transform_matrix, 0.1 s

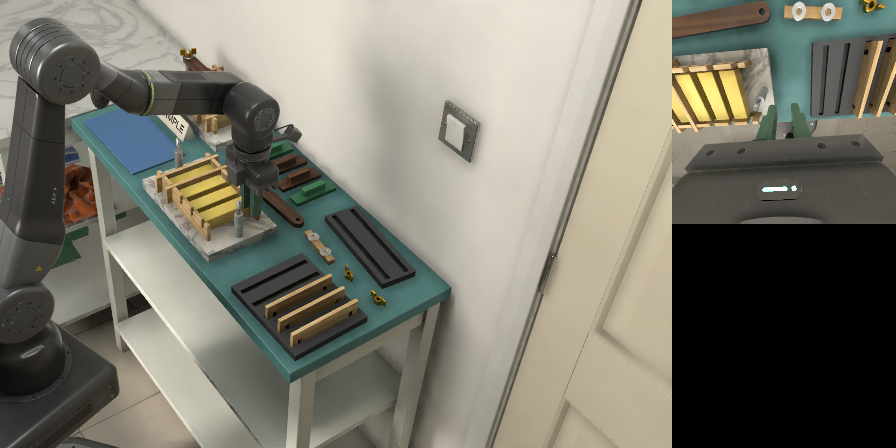R 506 -157 133, 0 1 -100, -28 -96 -1, 20. Base. Camera -471 -981 1234, 63 40 -66, 59 -80 7
matrix: 0.961 -0.277 0.003 0.506 -0.277 -0.961 0.008 -0.157 0.000 -0.009 -1.000 0.133; gripper: 0.020
base: 0.000 0.000 0.000

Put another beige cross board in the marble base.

matrix: 0.961 -0.277 0.001 0.491 -0.277 -0.961 0.001 -0.208 0.000 -0.001 -1.000 0.118
